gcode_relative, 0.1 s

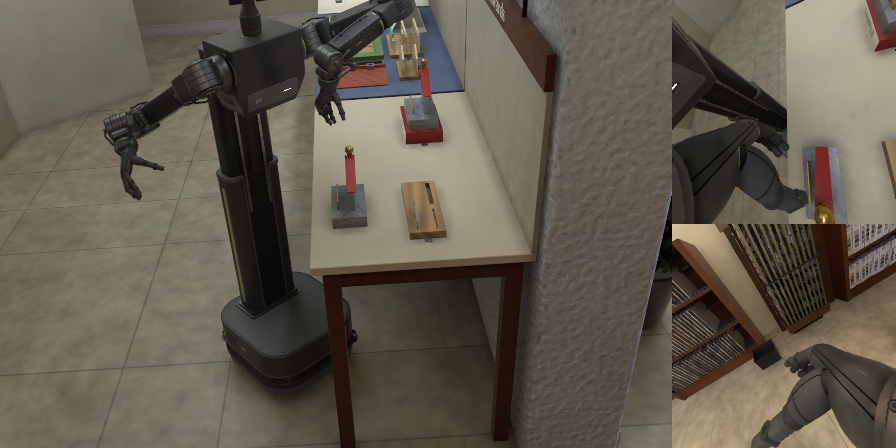R 234 -512 314, 79 39 -47, 27 -91 -30, 81, tips 13 -10 103, 18 89 104, 3 90 105, -11 90 102, -24 88 86. L 303 105 294, 48 -1 -87, 87 -3 48, 52, tips 13 -7 105, 20 -72 105, 5 -72 105, -9 -34 55, -18 -33 50. Base. Camera 1879 -1162 1246, -66 51 -55, 65 76 -7

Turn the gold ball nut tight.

M2
